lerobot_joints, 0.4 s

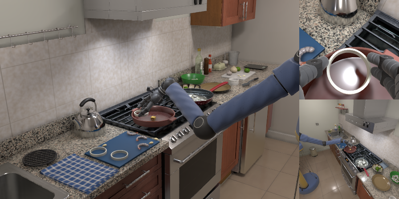R joints 49 13 69 81 27 -86 -6, 775 -924 1027, 70 -13 -70, -10 -99 8, 79, tips 0 -52 177, 15 44 178, -15 55 178. Torso joints 864. Base. Camera 869 1058 1780, -7 -94 -32, -100 8 -3
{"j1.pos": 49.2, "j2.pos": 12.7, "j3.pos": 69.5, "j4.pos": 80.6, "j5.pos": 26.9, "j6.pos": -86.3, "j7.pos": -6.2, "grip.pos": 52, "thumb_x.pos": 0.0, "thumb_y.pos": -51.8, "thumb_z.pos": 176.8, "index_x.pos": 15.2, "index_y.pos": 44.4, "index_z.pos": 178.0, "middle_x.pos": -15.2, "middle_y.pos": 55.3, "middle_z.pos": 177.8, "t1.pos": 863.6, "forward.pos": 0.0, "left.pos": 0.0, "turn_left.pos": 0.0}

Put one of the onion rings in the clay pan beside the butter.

{"j1.pos": 49.7, "j2.pos": 13.5, "j3.pos": 71.4, "j4.pos": 79.2, "j5.pos": 25.5, "j6.pos": -85.8, "j7.pos": -7.4, "grip.pos": 51, "thumb_x.pos": 0.0, "thumb_y.pos": -50.7, "thumb_z.pos": 176.8, "index_x.pos": 15.2, "index_y.pos": 46.4, "index_z.pos": 178.0, "middle_x.pos": -15.2, "middle_y.pos": 52.3, "middle_z.pos": 177.8, "t1.pos": 863.6, "forward.pos": -0.1, "left.pos": 0.0, "turn_left.pos": 0.0}
